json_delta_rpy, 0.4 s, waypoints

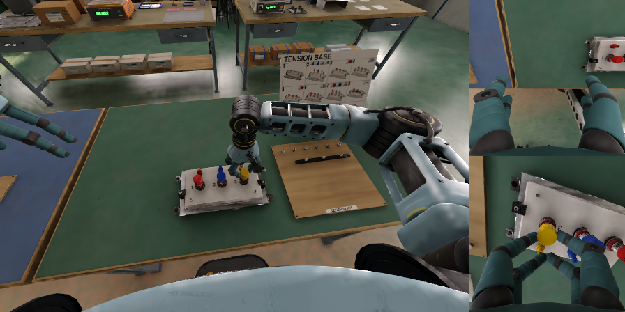R 410 -71 95, 0 0 -100, -29 96 0, 23, tips 18 -18 130, 19 20 131, -19 6 127, -19 -7 127. L 378 362 310, 0 0 -100, 0 -100 0, 112, tips 19 66 131, 19 -66 131, -19 -66 131, -19 66 131. Base. Camera 126 -7 569, 57 -8 -82, -13 -99 0

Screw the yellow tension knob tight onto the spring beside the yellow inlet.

{"right": {"position": {"x": -4.0, "y": 4.4, "z": 0.3}, "rotation": {"roll": -0.1, "pitch": 0.1, "yaw": 19.4}, "grip": 0.29, "thumb": {"thumb_x": 0.0, "thumb_y": -5.2, "thumb_z": 0.0}, "index": {"index_x": 0.0, "index_y": 4.6, "index_z": 0.0}, "middle": {"middle_x": 0.0, "middle_y": 5.2, "middle_z": 0.5}, "ring": {"ring_x": 0.0, "ring_y": -5.1, "ring_z": 0.0}}, "left": {"position": {"x": 0.0, "y": -0.3, "z": 0.1}, "rotation": {"roll": 0.1, "pitch": 0.0, "yaw": 0.0}}, "base": {"forward": 0.0, "left": 0.1, "turn_left": 0.0}}
